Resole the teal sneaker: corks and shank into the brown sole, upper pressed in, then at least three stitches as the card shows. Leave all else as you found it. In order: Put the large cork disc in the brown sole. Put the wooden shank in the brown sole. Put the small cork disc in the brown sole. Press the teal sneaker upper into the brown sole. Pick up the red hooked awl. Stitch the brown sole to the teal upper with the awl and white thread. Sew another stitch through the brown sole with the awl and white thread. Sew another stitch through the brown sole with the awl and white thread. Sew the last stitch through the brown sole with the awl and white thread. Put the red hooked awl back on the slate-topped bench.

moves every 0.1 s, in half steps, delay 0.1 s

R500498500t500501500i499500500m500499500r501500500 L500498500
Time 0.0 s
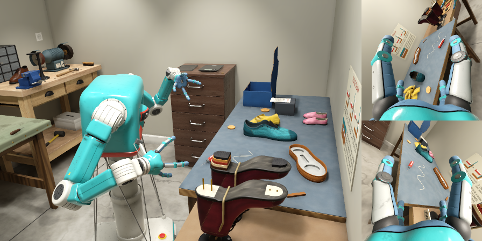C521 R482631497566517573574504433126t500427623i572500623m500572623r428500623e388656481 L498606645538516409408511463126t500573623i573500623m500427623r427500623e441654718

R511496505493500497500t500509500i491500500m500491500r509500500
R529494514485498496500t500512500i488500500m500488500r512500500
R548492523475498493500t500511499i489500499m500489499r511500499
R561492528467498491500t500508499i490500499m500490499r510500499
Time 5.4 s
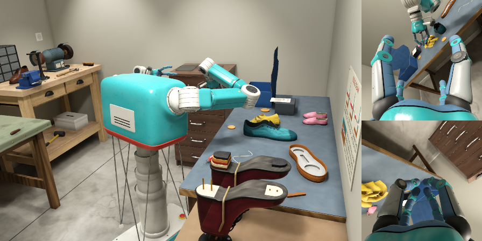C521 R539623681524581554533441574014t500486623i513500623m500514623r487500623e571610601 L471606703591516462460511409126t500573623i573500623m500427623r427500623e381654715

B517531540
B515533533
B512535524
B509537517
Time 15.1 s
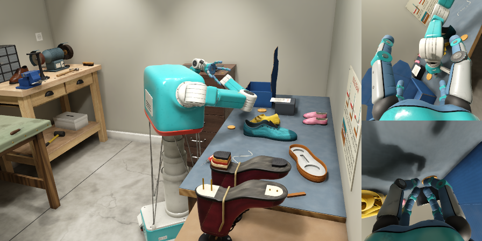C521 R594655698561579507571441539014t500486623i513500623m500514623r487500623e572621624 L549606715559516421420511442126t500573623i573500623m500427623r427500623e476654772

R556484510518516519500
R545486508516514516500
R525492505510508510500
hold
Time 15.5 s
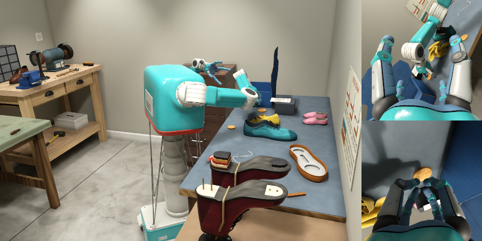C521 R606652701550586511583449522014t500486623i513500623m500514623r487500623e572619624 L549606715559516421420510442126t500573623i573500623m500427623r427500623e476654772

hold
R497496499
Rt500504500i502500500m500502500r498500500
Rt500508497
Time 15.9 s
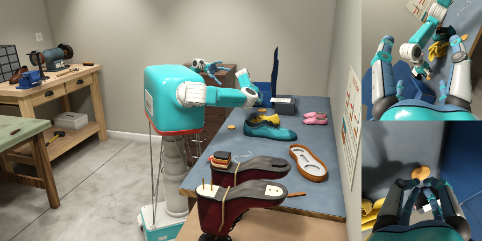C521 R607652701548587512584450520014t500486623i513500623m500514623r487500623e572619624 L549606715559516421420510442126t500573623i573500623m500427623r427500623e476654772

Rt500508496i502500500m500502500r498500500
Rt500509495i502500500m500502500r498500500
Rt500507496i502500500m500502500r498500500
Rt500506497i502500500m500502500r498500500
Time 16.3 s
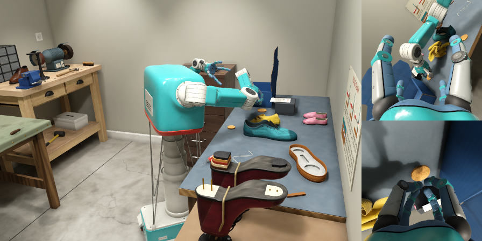C521 R607652701549587512584450520007t500495620i515500623m500516623r485500623e572619624 L549606715559516421420510442126t500573623i573500623m500427623r427500623e476654772

Rt500506497i502500500m500502500r498500500
Rt500505498i502500500m500502500r498500500
Rt500505497i502500500m500502500r498500500
Rt500505497i502500500m500502500r498500500
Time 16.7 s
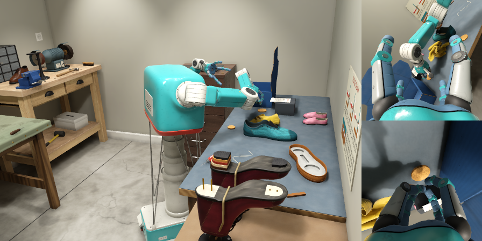C521 R607652701549587512584450520002t500502616i518500623m500518623r482500623e572619624 L549606715559516421420510442126t500573623i573500623m500427623r427500623e476654772

Rt500505497i502500500m500502500r498500500
Rt500504497i502500500m500502500r498500500
Rt500501499i502500500m500502500r498500500
Rt500499500i502500500m500502500r498500500
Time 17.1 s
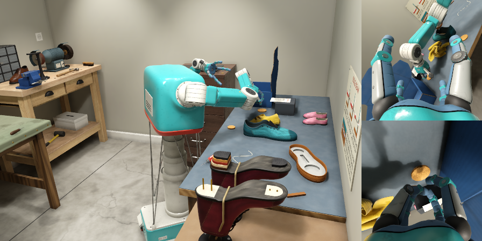C521 R607652701549587512584450520000t500508612i520500623m500520623r480500623e572619624 L549606715559516421420510442126t500573623i573500623m500427623r427500623e476654772

Rt500499500i502500500m500502500r498500500
Ri502500500m500503500r498500500
Rt500500499i502500500r498500500
Rt500501499i502500500m500503500r498500500
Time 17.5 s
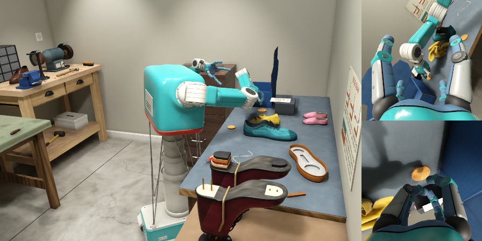C521 R607652701549587512584450520001t500508612i522500623m500522623r478500623e572619624 L549606715559516421420510442126t500573623i573500623m500427623r427500623e476654772

Rt500501499i503500500m500503501r497500500
Rt500501499m500503500
Rt500499500i503500500m500503500r497500500
Rt500499500i503500500m500503500r497500500
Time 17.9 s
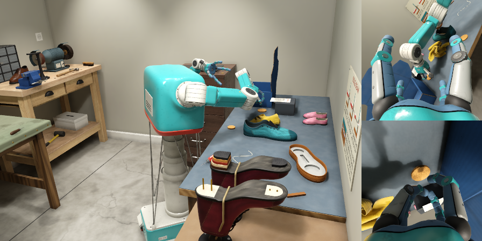C521 R607652701549587512584450520003t500509611i525500623m500526623r475500623e572619624 L549606715559516421420510442126t500573623i573500623m500427623r427500623e476654772

Ri503500500m500504500r497500500
Rt500500499i503500500r497500500
Ri504500500r496500500
Rt500501499i504500500r496500500
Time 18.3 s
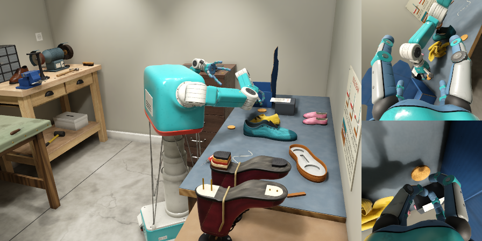C521 R607652701549587512584450520008t500508611i528500623m500529623r472500623e572619624 L549606715559516421420510442126t500573623i573500623m500427623r427500623e476654772

R500498500t500501498i504500500r496500500
R504502502i504500500r496500500
R508508502t500501498i505500500r495500500
R509512503t500501498i505500500r495500500
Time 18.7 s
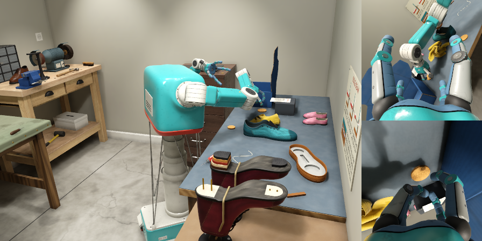C521 R607652701549587512584450520007t500509608i532500623m500530623r468500623e572619624 L549606715559516421420510442126t500573623i573500623m500427623r427500623e476654772

R511512502t500502498i505500500r495500500
R509510503t500502498i505500500r495500500
R511512502t500501498i505500500r495500500
R509512503t500501499i505500500r495500500
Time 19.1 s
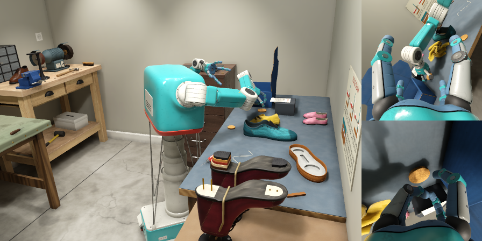C521 R610655702549587512584450520006t500511606i538500623m500530623r462500623e572619625 L549606715559516421420510442126t500573623i573500623m500427623r427500623e476654772

R509512503
R507512503
R506514501t500499500
R503508501
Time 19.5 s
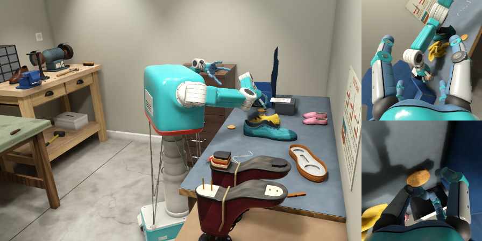C521 R612658702549587512584450520005t500512605i542500623m500530623r458500623e571620626 L549606715559516421420510442126t500573623i573500623m500427623r427500623e476654772

hold
Rt500500499
hold
hold
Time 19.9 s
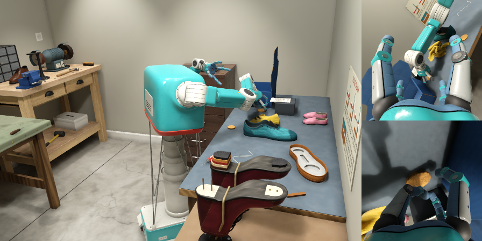C521 R613660703549587512584450520006t500511605i542500623m500530623r458500623e570621626 L549606715559516421420510442126t500573623i573500623m500427623r427500623e476654772

Rt500501499
R499500498
R499506498
R500512500
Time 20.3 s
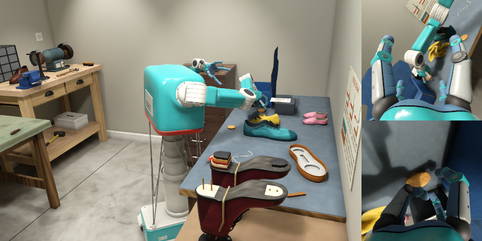C521 R613660702549587512584450520005t500512604i542500623m500530623r458500623e570621626 L549606715559516421420510442126t500573623i573500623m500427623r427500623e476654772

R498512501
R497508499t500500501
R499506498
R499504498r499500500
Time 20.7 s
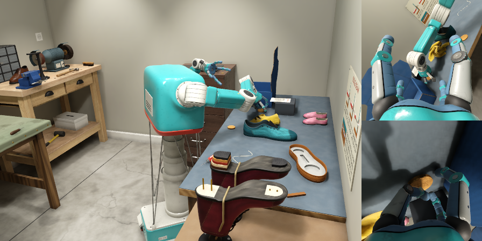C521 R613663703549587512584450520004t500512604i542500623m500530623r458500623e570622626 L549606715559516421420510442126t500573623i573500623m500427623r427500623e476654772

Ri501500500
R499504498498500501500r498500500
Rt500499500i502500500
Rr498500501
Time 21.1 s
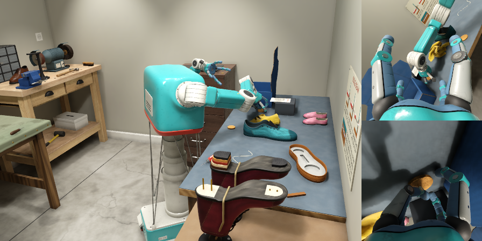C521 R613663703549586512584450520004t500512604i543500623m500530623r458500623e570622626 L549606715559516421420511442126t500573623i573500623m500427623r427500623e476654772

R499506498i502500501
Rt500500499
R499508498
hold
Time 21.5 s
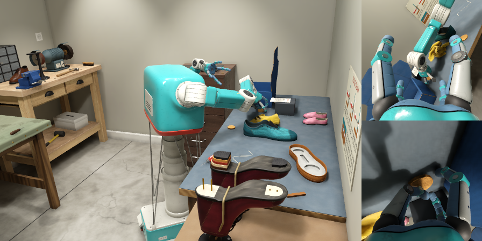C521 R613663703549586512584450520005t500511604i543500623m500530623r457500623e570622626 L549606715559516421420511442126t500573623i573500623m500427623r427500623e476654772

hold
Ri499500500r501500500
hold
hold
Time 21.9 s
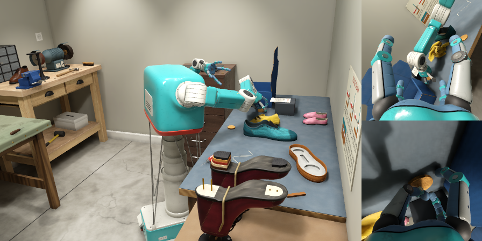C521 R613663703549586512584450520005t500511603i542500623m500530623r457500623e570622626 L549606715559516421420511442126t500573623i573500623m500427623r427500623e476654772

hold
Rt500500501
hold
hold
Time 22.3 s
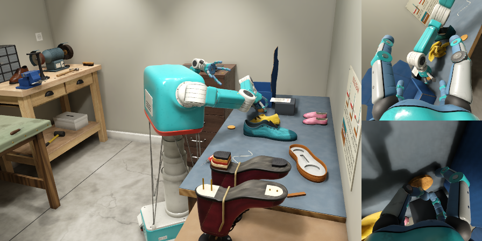C521 R613663703549586512584450520005t500511604i542500623m500530623r457500623e570622626 L549606715559516421420511442126t500573623i573500623m500427623r427500623e476654772

hold
hold
hold
hold
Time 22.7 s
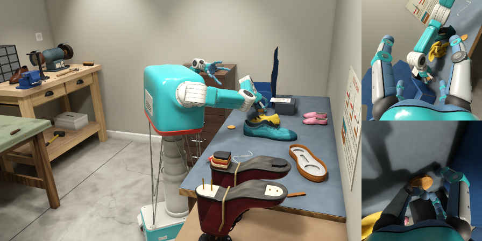C521 R613663703549586512584450520005t500511604i542500623m500530623r457500623e570622626 L549606715559516421420511442126t500573623i573500623m500427623r427500623e476654772

hold
Ri493500501r508500501
hold
Rr507500501
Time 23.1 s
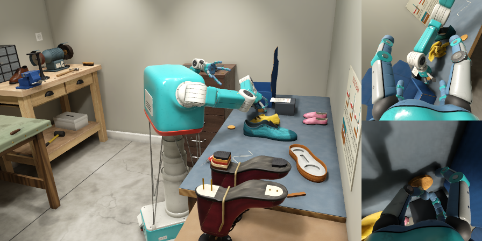C521 R613663703549586512584450520005t500512604i542500623m500530623r457500623e570622626 L549606715559516421420511442126t500573623i573500623m500427623r427500623e476654772

Rt500500501i495500501r505500501
hold
Rt500500501i497500500r503500500
Rt500500501i498500500
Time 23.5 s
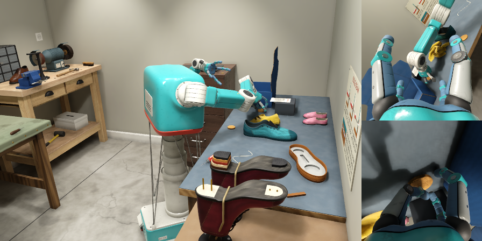C521 R612663703549586512584449521005t500512605i541500624m500530623r459500624e570622626 L549606715559516421420511442126t500573623i573500623m500427623r427500623e476654772

hold
hold
R501506497
R501504497t500500498e503494498
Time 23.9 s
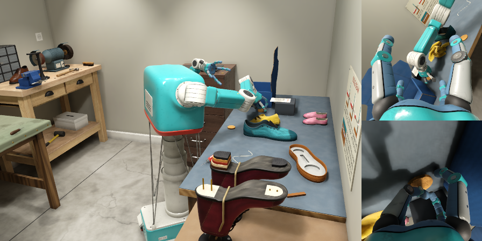C521 R612663703549586512584449521005t500511606i541500624m500530623r459500624e570622626 L549606715559516421420511442126t500573623i573500623m500427623r427500623e476654772

R500502500t500500499
Rt500500498i497500500r504500500
Ri496500500
R501502497i496500501r504500501
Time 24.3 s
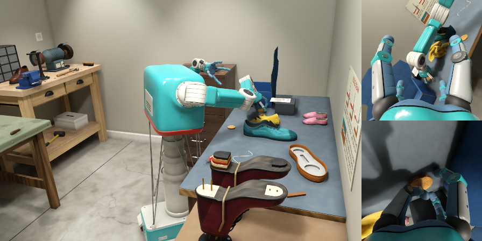C521 R612663703549587512584450521005t500512604i540500624m500530623r460500624e570621626 L549606715559516421420511442126t500573623i573500623m500427623r427500623e476654772

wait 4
R501502497
hold
hold
hold
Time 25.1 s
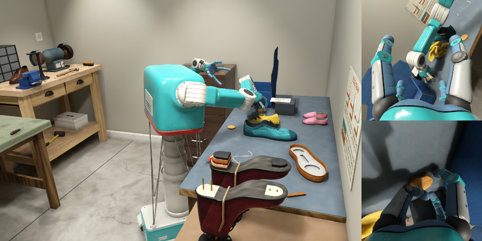C521 R612662703549587512584450521005t500512604i539500625m500530623r462500625e570621626 L549606715559516421420510442126t500573623i573500623m500427623r427500623e476654772

hold
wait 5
R500490500
R500482500499500498500
R508480502502500492500
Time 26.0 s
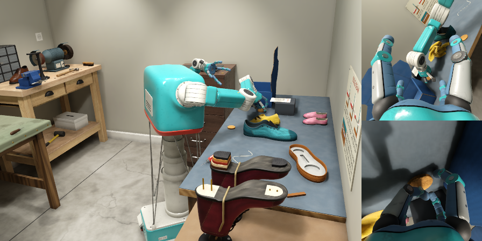C521 R613662703548587511584450521005t500512604i538500625m500530623r463500625e570620626 L549606715559516421420510442126t500573623i573500623m500427623r427500623e476654772

R517488503503500486500
R519494504504500488500
R509496503503500493500t500500501
hold
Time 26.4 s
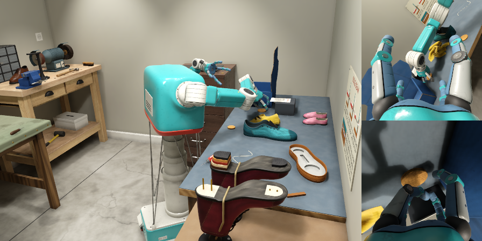C521 R616660703555583513580444520005t500512604i537500625m500530623r464500625e571620626 L549606715559516421420510442126t500573623i573500623m500427623r427500623e476654772

Rt500500501
Rt500500501i494500498m500495500r506500498
Rt500500502
Rt500500501i494500498m500495500
Rt500500498m500496500
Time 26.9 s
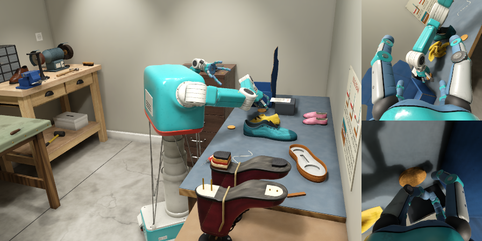C521 R616660703556582513580443520002t500511606i533500624m500527623r468500624e571620626 L549606715559516421420510442126t500573623i573500623m500427623r427500623e476654772

Rt500500499
Rt500500499r501500500
Rt500500498
Rt500500499
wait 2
R506500501501500494500
R510506500503500491500
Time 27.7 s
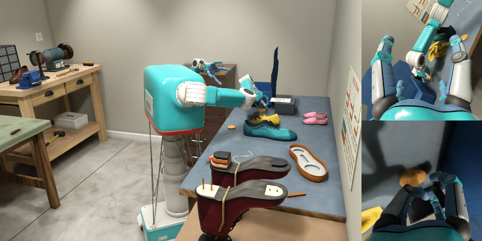C521 R616660703555582513580443520000t500512604i530500623m500523623r470500623e571620626 L549606715559516421420510442126t500573623i573500623m500427623r427500623e476654772

R507510500504500492500
R504510499502500496500t500500501
R501508502
R498506501t500500501
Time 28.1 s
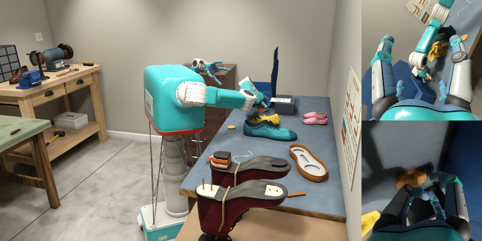C521 R618662703560579514577439518000t500512604i530500623m500523623r470500623e571621625 L549606715559516421420510442126t500573623i573500623m500427623r427500623e476654772

R499502498t500500501
hold
Rt500500499
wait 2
R491498497t500500499
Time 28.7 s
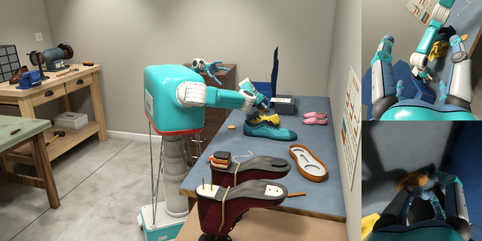C521 R618663704560579515577439519000t500512604i530500623m500523623r470500623e570622625 L549606715559516421420510442126t500573623i573500623m500427623r427500623e476654772

R482500495r499500500
R477500494
R471500493
R464500491
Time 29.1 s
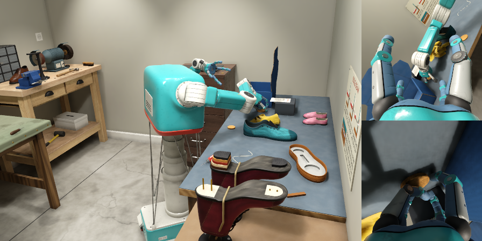C521 R615663703560579514577438519000t500512603i530500623m500523623r470500623e571623624 L549606715559516421420510442126t500573623i573500623m500427623r427500623e476654772

R456500489500500500500
R453500489t500500501r499500501
R453500489
R455500487t500500501i500500501
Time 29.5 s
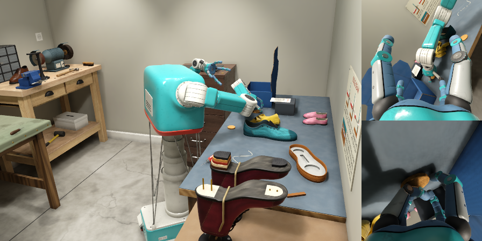C521 R606663701560579514576438519000t500512604i530500623m500523623r470500623e571626621 L549606715559516421420510442126t500573623i573500623m500427623r427500623e476654772

R453500489t500500501
R453500489t500500501
R453500489
R453500489t500500499i500500499
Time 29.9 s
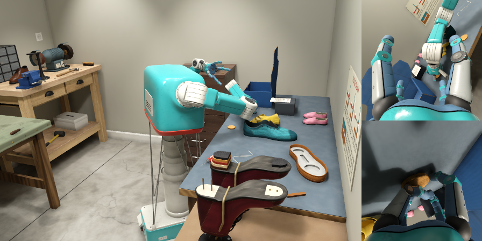C521 R597663698560579514576438519000t500512605i530500624m500523623r470500624e571630619 L549606715559516421420510442126t500573623i573500623m500427623r427500623e476654772

R456500489r501500499
R471500493
Rt500500499r501500499
hold
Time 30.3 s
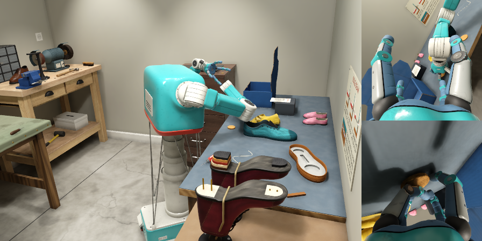C521 R590663697560579514576438519000t500512604i530500623m500523623r471500623e570632618 L549606715559516421420510442126t500573623i573500623m500427623r427500623e476654772

Ri501500501
R500494500
R500478500499500503500i500500501
R501462502499498506500t500498502i501500500m500501500r499500500
R500466500494494516500t500478512i509500500m500509500r490500501
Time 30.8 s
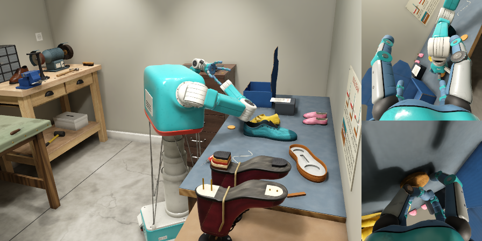C521 R590662697559579514577439519000t500512603i530500623m500523623r471500622e570632619 L549606715559516421420510442126t500573623i573500623m500427623r427500623e476654772

R499478498489492527500t500464516i518500500m500518500r481500501
R496484498488492532500t500460514i523500500m500523500r476500500
R494486499488492535500t500469508i516500500m500515500r484500500
R494486499488490535500t500481503i506500499m500506499r494500499
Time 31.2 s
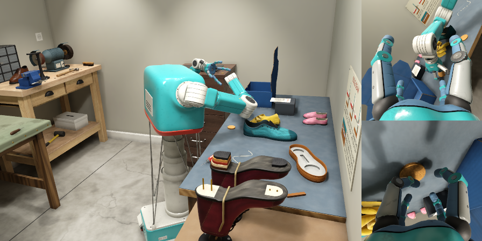C521 R589657696544589512585455526045t500480619i545500624m500538623r455500624e571628621 L549606715559516421420510442126t500573623i573500623m500427623r427500623e476654772

R496486498489490534500i498500500m500499500r502500500
R496488498488490532500t500495501i495500500m500497500r505500500e503472515
R494488499488492532500t500497501i494500500r506500500e506458515
R494488499489492530500i493500500r507500500e506456513
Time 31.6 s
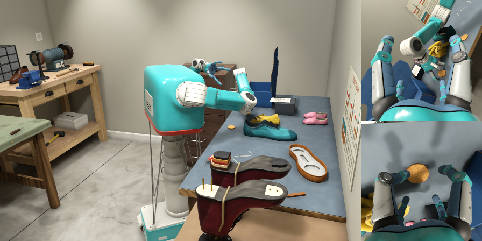C521 R588655696518598506591481536069t500461623i549500624m500543623r450500623e571623624 L549606715559516421420510442126t500573623i573500623m500427623r427500623e476654772

R496490498491494526500i494500500r507500500e504462512
R496494498494496516500e501480509
R497496499
Rr501500500
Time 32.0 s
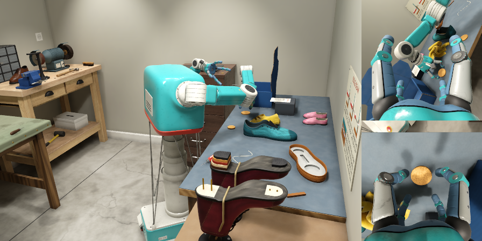C521 R586653696500600500592500540069t500459623i543500624m500542623r458500623e572615627 L549606715559516421420510442126t500573623i573500623m500427623r427500623e476654772

hold
R499500498
R497516499
R498530501501502497500
R498534501
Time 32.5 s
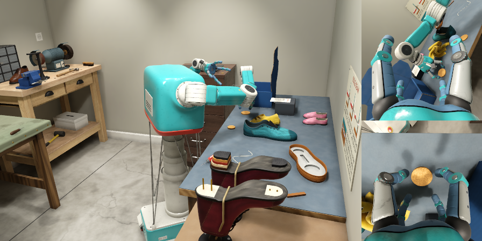C521 R586655696499600500591500540069t500459623i542500624m500542623r459500623e572616626 L549606715559516421420510442126t500573623i573500623m500427623r427500623e476654772

R497530499
R497522499
R500514500
R500506500
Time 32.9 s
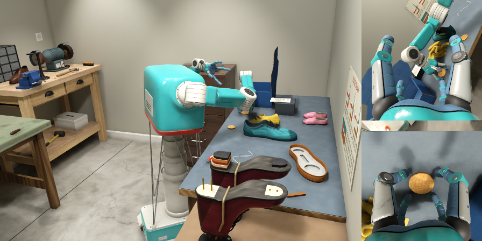C521 R586662696501600500592499540069t500459623i542500624m500542623r459500623e571620626 L549606715559516421420510442126t500573623i573500623m500427623r427500623e476654772

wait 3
R499500498i499500500
hold
R499502498
hold
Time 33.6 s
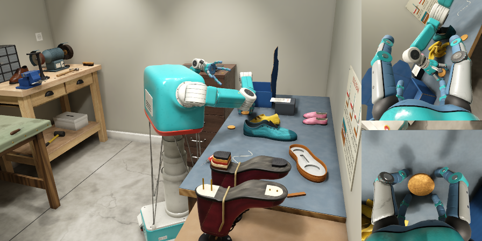C521 R586663696501600501592499540069t500459623i542500623m500542623r459500623e570620626 L549606715559516421420511442126t500573623i573500623m500427623r427500623e476654772

Ri499500500
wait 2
R499506498t500509500i491500500m500492500r508500500
R499510498t500512500i488500500m500488500r512500500
Rt500508500i491500500m500492500r509500500
Rt500505499i493500499m500494499r507500499
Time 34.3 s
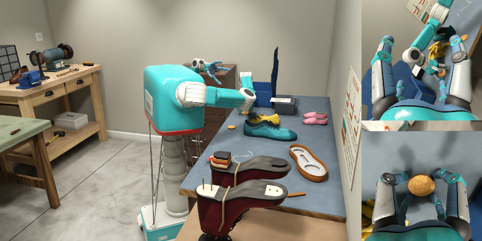C521 R586663696500600500592500540056t500465624i535500623m500534623r464500623e570620626 L549606715559516421420511442126t500573623i573500623m500427623r427500623e476654772

Rt500510497i488500497m500489497r512500497
Rt500511497i487500497m500488497r513500497
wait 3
R502502499
R502494499
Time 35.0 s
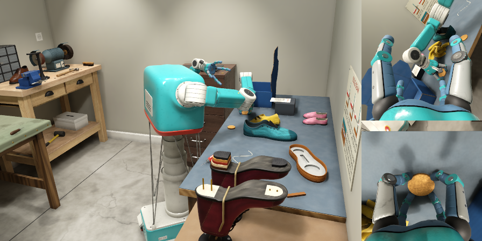C521 R586663696500600500592500540050t500467623i531500622m500530623r468500623e570621626 L549606715559516421420511442126t500573623i573500623m500427623r427500623e476654772

R502482499
R499468496
R500446490i495500499m500495499r506500499
R504422485t500496502i505500502m500506502r495500502e523450487
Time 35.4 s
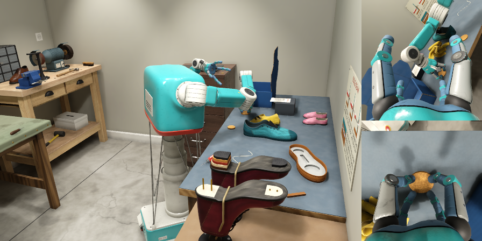C521 R586660696501600500592500540034t500475621i524500621m500523621r476500621e571619626 L549606715559516421420510442126t500573623i573500623m500427623r427500623e476654772

R504414478e532428480
R502444482e523448484
R500480493i503500501m500503501
hold
